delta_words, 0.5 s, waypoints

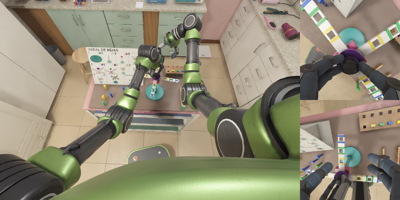R 107 597 617, -14 99 6, 99 15 -8, 65, tips 0 -42 145, 12 41 147, -12 41 147. L 40 674 519, -2 100 -1, 77 2 63, 26, tips 0 23 144, 12 -19 146, -12 -21 146. Base. Camera 934, 0 90 44, 100 0 0

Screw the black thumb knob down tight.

R right 0 open 1t500499500i500501500m500501500 L right 1 up 1 away 1 cw 20 tipright 1 open 5t500503501i500498500m500498500 B500500500
